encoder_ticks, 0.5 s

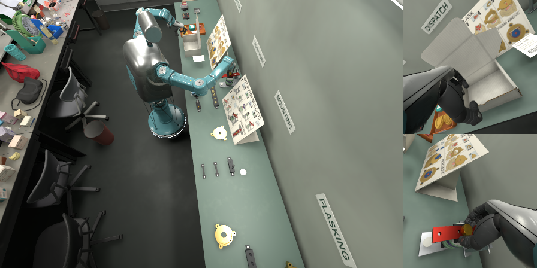R joints 118 67 -102 89 99 -57 -5, 583 -377 135, -1 0 -100, 90 43 -1, 32, tips 15 23 124, 23 70 125, 6 71 126. L joints 107 68 -75 133 74 -82 56, 462 238 173, 1 -1 -100, -99 17 -1, 24, tips 16 -20 106, 16 -74 107, 6 -43 74. Torso joints 227. Base. Camera -143 -1184 1168, 20 39 -90, 85 -52 -3
3390,2816,892,3062,3178,1394,1993,32,15,23,124,23,70,125,6,71,126,3268,2818,1192,3559,2895,1117,2687,24,16,-20,106,16,-74,107,6,-43,74,227,0,0,2048

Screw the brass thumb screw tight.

3284,2639,999,2656,3491,1076,1205,22,15,28,124,23,65,125,7,65,125,3265,2819,1190,3559,2892,1119,2687,24,16,-20,106,17,-75,107,6,-43,74,229,0,0,2048
